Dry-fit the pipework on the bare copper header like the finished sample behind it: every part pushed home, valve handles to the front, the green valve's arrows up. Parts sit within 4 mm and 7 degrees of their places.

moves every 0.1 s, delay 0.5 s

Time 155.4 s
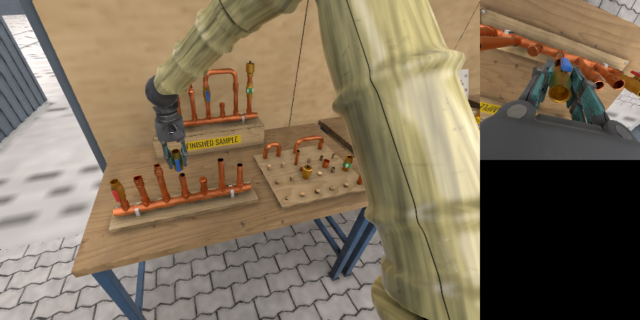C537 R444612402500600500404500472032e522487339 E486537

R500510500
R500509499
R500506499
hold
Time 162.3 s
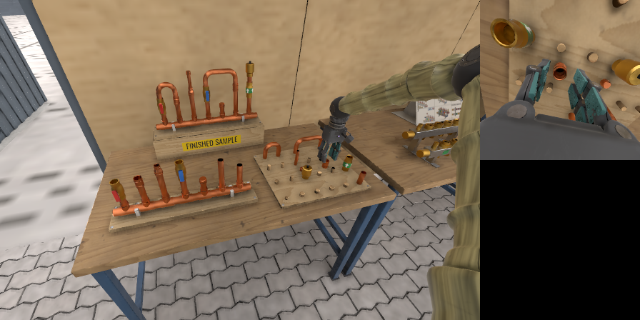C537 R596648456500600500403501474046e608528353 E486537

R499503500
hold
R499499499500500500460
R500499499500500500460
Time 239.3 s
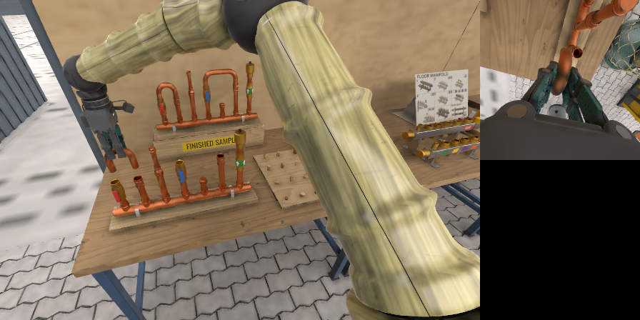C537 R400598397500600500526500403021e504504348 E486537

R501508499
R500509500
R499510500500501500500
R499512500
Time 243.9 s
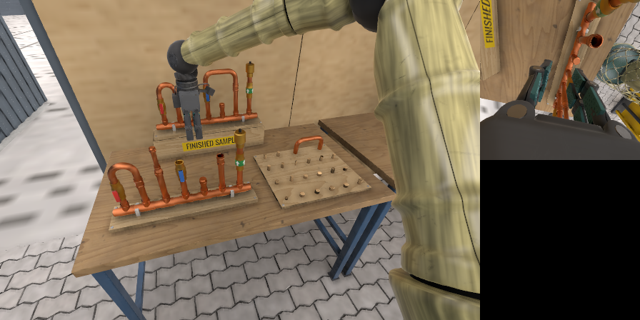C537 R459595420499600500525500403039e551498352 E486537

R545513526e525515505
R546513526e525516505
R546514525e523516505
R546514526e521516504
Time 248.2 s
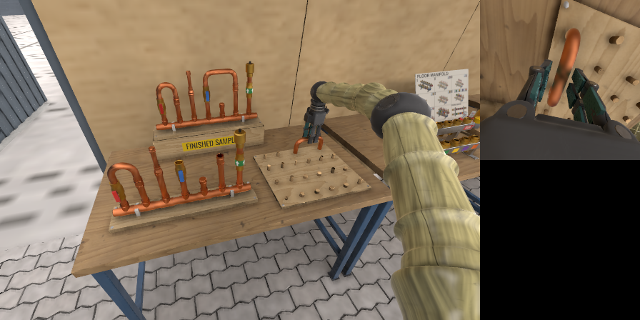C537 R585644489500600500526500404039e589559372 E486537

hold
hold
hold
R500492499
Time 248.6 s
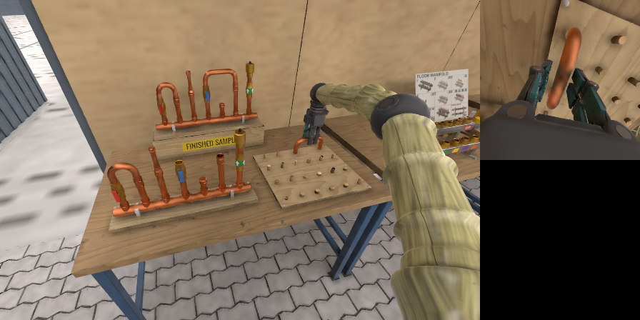C537 R585645489500600500526500404027e588560372 E486537

R500484499
R500475499
R498470499
R493467496e505483495
R486468491
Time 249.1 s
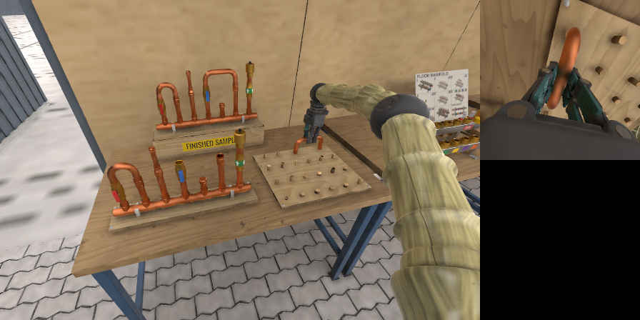C537 R584645489500600500526500404021e588560372 E486537

R474472484
R462477477
R455481473
R454482472499500500500
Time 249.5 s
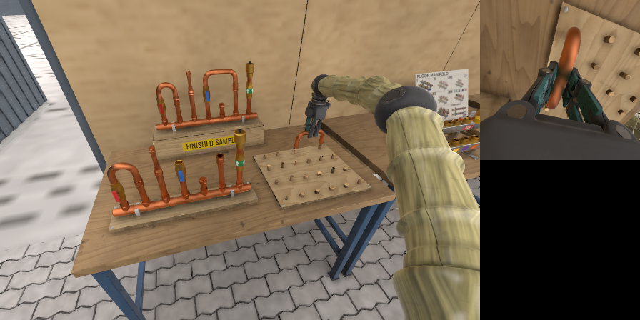C537 R584635489500600500526501404021e589555371 E486537

R454483473e500474490
R453483473e499477490
R453483472
R453482472
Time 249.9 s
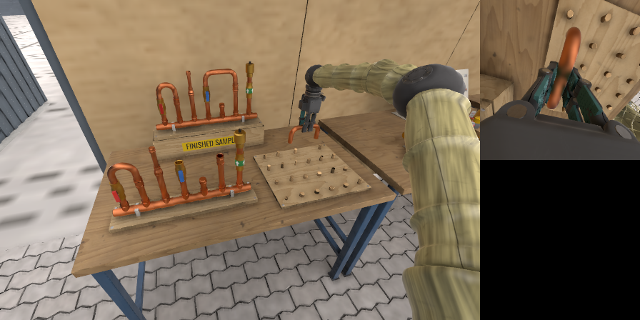C537 R572624482500600501526501404021e592542366 E486537

R454482472
R454483472e490480493
R454484473e489482494
R454483473e486482495
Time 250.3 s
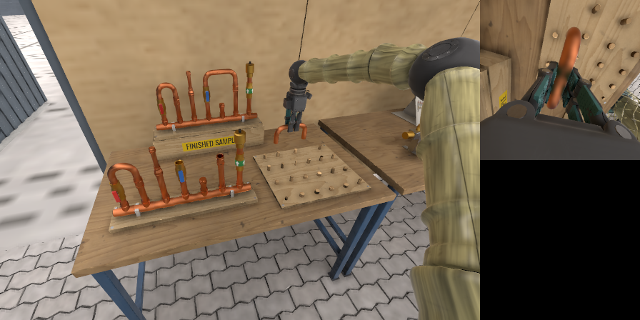C537 R552618471500600501526501403021e593530362 E486537

R453483473e484481495
R453483473e483482495
R454483472e482483495
R455483472e481483494
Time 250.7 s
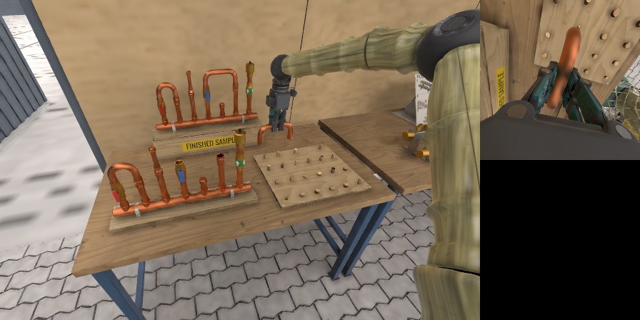C537 R532610459500600501526500403021e589520358 E486537

R454483473e479484495
R454483473e478484495
R454484472e477485495
R454484473e476486495
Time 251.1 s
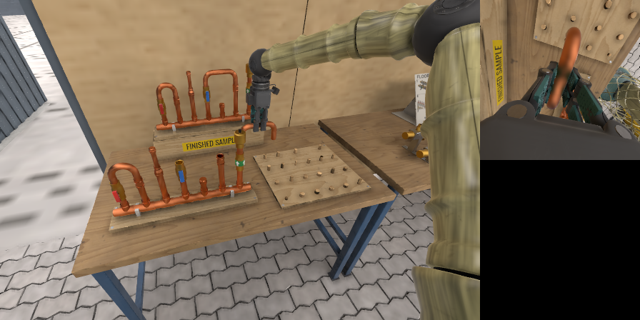C537 R512604448500600500526500403021e583512356 E486537

R455483473e475486494
R455484473e474487494
R457485474e474488494
R461488477e476491495
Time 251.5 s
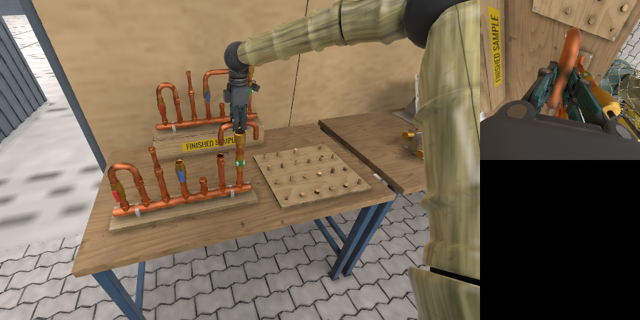C537 R493597436500600500526500403021e574504353 E486537

R470494482e482495497
R481500488e488498500
R492502495
hold
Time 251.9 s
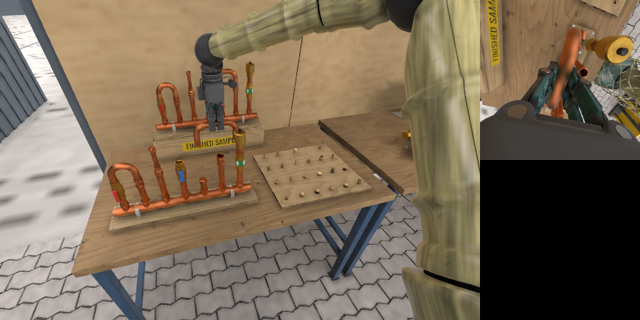C537 R473590425500600500526500403021e563498351 E486537

hold
hold
hold
hold
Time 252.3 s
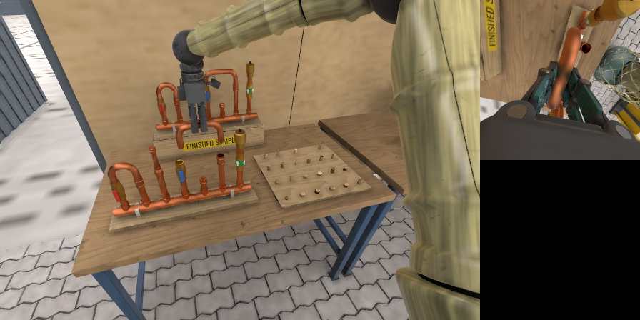C537 R462588418500600500526500403021e554495349 E486537

hold
hold
R500500500
hold
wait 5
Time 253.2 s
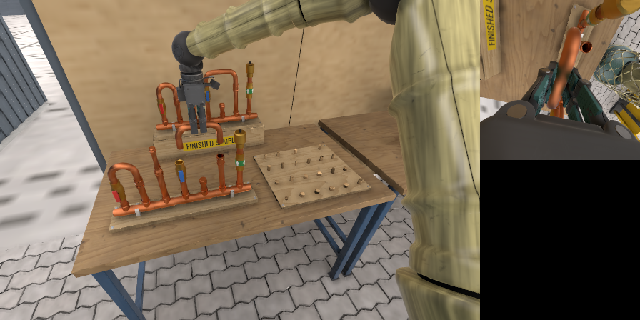C537 R462589418500600500526500403021e554495349 E486537

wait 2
R500500491
R501501481
R501503474
R501506473
R500507480
R500507488
R500507494
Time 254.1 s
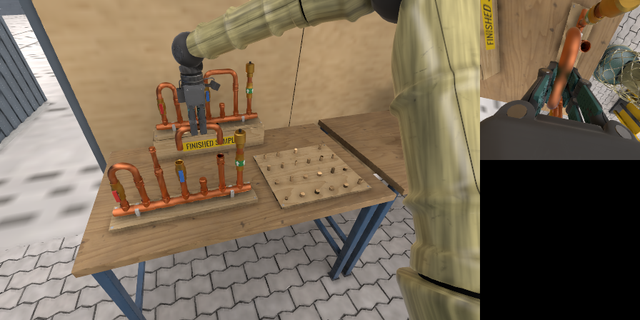C537 R462589416500600500526500403021e555495349 E486537

R500507498
R500509500
R500511500
R500512500e499506505
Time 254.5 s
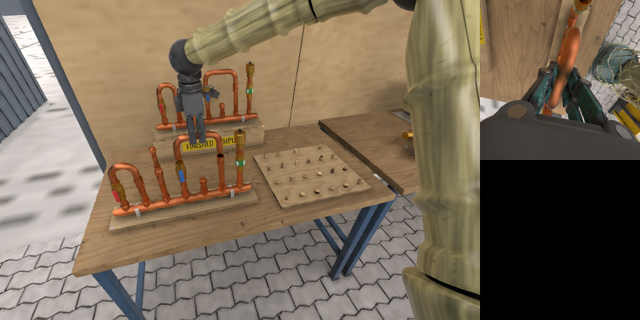C537 R462592406500600500526500403021e557491345 E486537

R499511499e499506505
R499507499
hold
R500503500
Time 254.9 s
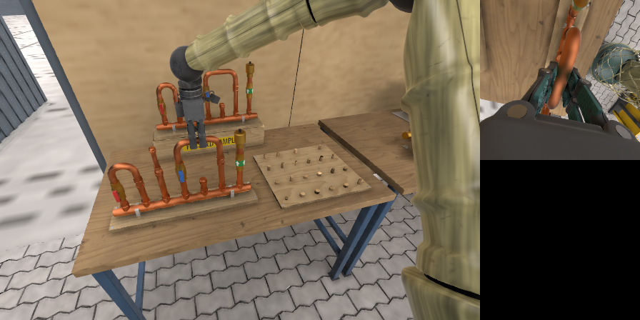C537 R462596406500600500526500403021e556492346 E486537

hold
hold
R500500500
hold
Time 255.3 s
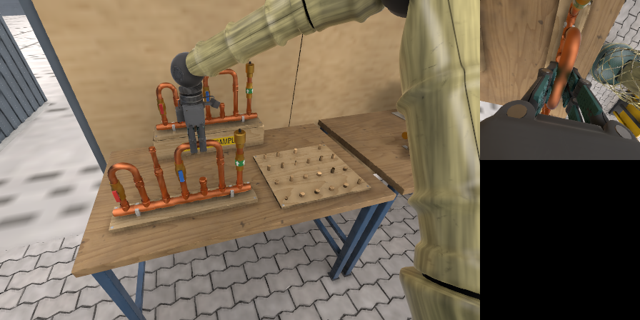C536 R462598406500600501526501404021e556493347 E486537

hold
hold
R500499500
hold
hold
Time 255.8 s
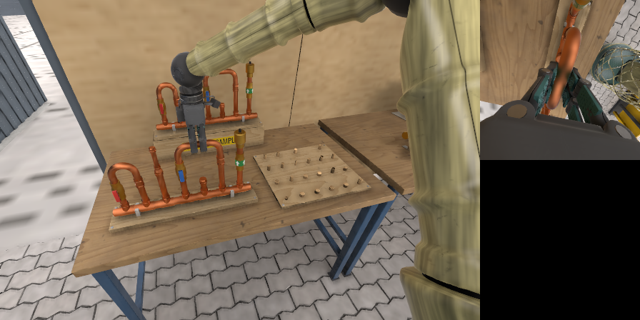C537 R462598406500600500526500404021e556493347 E486537

hold
R499499499500500500514
R499500499
R500500500
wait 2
R499498499
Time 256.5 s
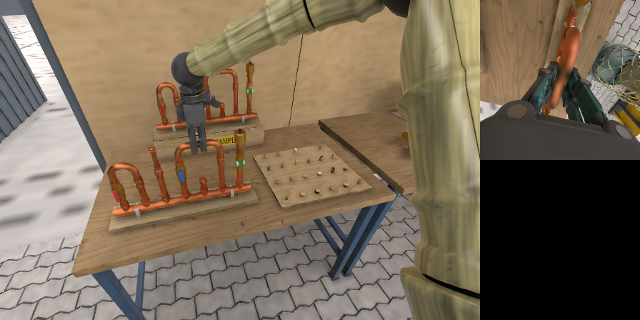C537 R462598406500600500526500403021e556493347 E486537

R499494499
R499487500
R500481500
R503475498
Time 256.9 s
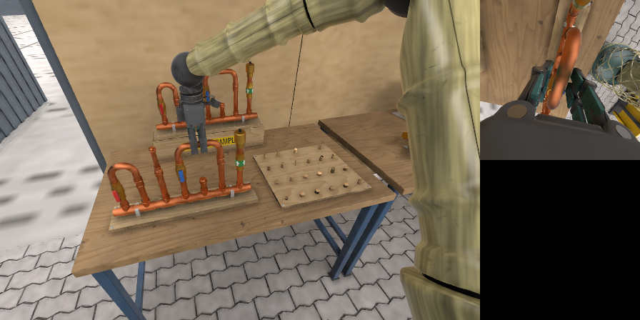C537 R462598406500600500526500404035e556493347 E486537

R506472496
R515471492
R527473486e529488483
R535474482e537488480
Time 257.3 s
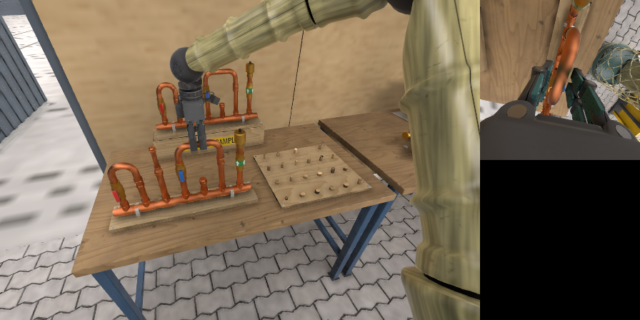C537 R462593406500600500526500403035e557491345 E486537

R539475481e540489478
R539477480e540491477
R539478480e539493476
R536479482e535494477
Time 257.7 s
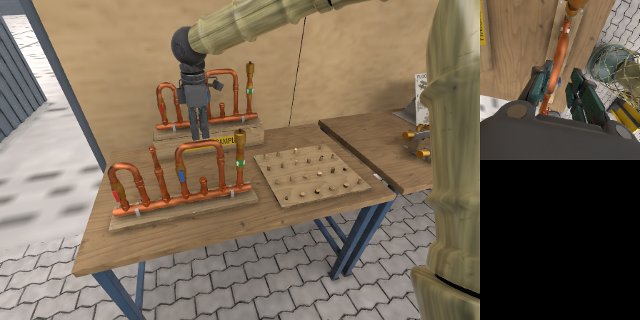C537 R467583403500600500526500404035e561487341 E486537

R531482484e530496480
R523487487e523498485
R515491492e515499490
R509495496e507500495
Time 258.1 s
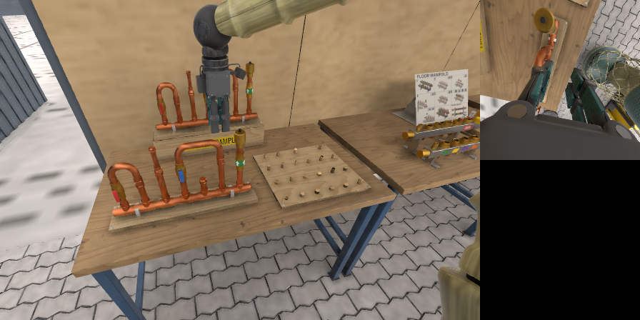C537 R483573395499600500526501404035e578483332 E486537

R503498498500500499500e502500498
hold
hold
hold
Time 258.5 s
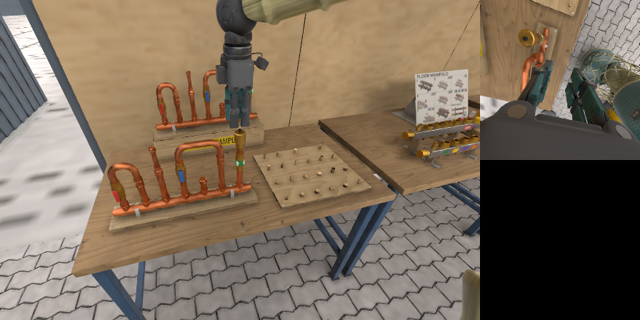C537 R496565388499600500526501403035e593481322 E486537

hold
hold
hold
hold
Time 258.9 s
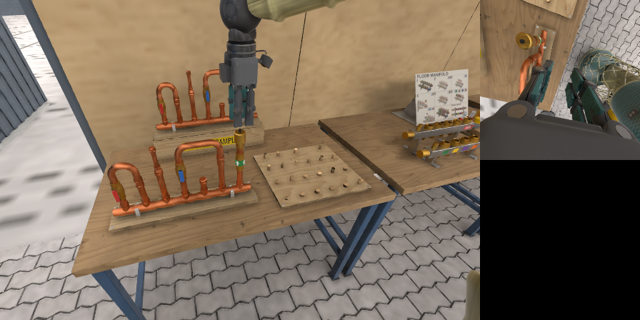C537 R497565388500600500526500403035e594481321 E486537

hold
hold
hold
hold
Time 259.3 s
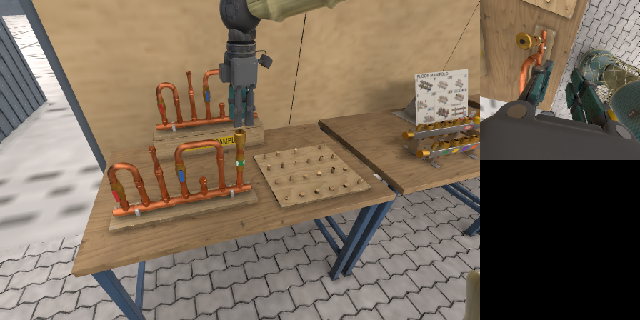C537 R497565388500600500526500403035e594481321 E486537

hold
hold
hold
hold
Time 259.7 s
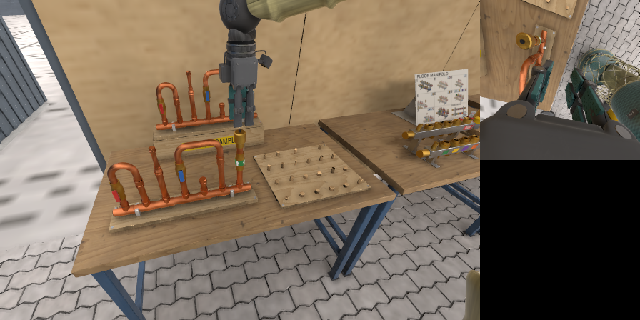C537 R497565388500600500526500403035e594481321 E486537

done
